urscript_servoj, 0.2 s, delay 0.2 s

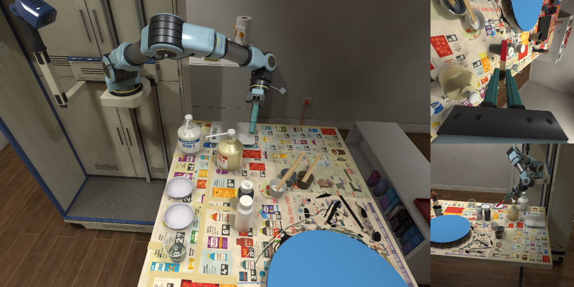R joints 46 58 63 93 91 -98 51, 700 -387 236, -13 -70 -70, -20 -67 71, 13. Torso joints 667. Camera 607 -1076 764, -4 75 -66, 100 6 1
servoj([0.8077, 1.0111, 1.0913, 1.6215, 1.5924, -1.7081, 0.8867])
rq_move(212)
set_torso([0.667])

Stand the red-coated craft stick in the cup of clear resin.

servoj([0.9449, 0.9584, 1.0811, 1.6396, 1.6126, -1.7067, 0.4919])
rq_move(255)
